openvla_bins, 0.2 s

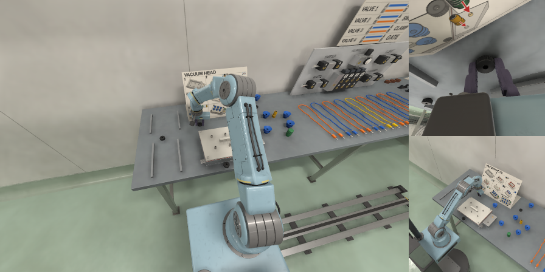R -45 -80 879, 0 66 75, 100 3 -2, 29. Base. Camera 624, 0 -66 -75

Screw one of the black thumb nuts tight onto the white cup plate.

130 121 120 128 127 127 73 128 128 128
